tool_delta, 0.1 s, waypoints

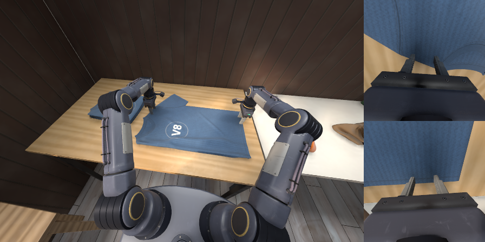R 400 626 540, 0 100 0, 14 0 99, 50. L -211 626 629, 0 100 0, -14 0 -99, 50. Base. Head 8 50. Camera 657, 0 77 64, 100 0 0

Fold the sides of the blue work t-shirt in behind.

R500500517500500500500 L497500517501501500500 B500500500 E499500
